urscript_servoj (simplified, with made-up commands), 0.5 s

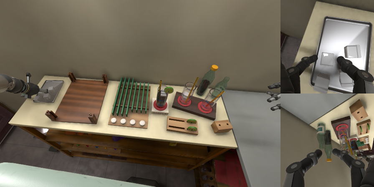R joints 106 67 -129 56 -45 58 -52, 603 -535 242, 35 60 -72, -87 50 -1, 23, tips 0 -21 145, 23 102 129, 0 20 147, -23 101 130. L joints 76 64 -126 48 -16 12 -161, 582 734 28, 47 19 -86, 24 -97 -9, 44, tips 0 32 145, 23 -102 129, 0 -30 146, -23 -102 129. Torso joints 862. Base. Head 8 52. Camera 130 11 721, 61 9 -79, 14 -99 0
right: servoj([1.8533, 1.1609, -2.2557, 0.9720, -0.7910, 1.0179, -0.9042])
right: rq_move(208)
right: set_thumb([0.000, -0.021, 0.145])
right: set_index([0.023, 0.102, 0.129])
right: set_middle([0.000, 0.020, 0.147])
right: set_ring([-0.023, 0.101, 0.130])
left: servoj([1.3191, 1.1094, -2.1979, 0.8328, -0.2870, 0.2147, -2.8125])
left: rq_move(165)
left: set_thumb([0.000, 0.032, 0.145])
left: set_index([0.023, -0.102, 0.129])
left: set_middle([0.000, -0.030, 0.146])
left: set_ring([-0.023, -0.102, 0.129])
set_torso([0.862])
set_base([0.000, 0.000, 0.0000])
set_head([0.1396, 0.9081])

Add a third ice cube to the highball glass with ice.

right: rq_move(207)
right: set_thumb([0.000, -0.022, 0.145])
right: set_middle([0.000, 0.021, 0.147])
right: set_ring([-0.023, 0.103, 0.129])
left: servoj([1.3180, 1.1081, -2.1979, 0.8306, -0.2864, 0.2159, -2.8125])
left: rq_move(186)
left: set_thumb([0.000, 0.025, 0.145])
left: set_index([0.023, -0.101, 0.130])
left: set_middle([0.000, -0.023, 0.146])
set_base([0.000, 0.000, -0.0005])
set_head([0.1425, 0.9068])
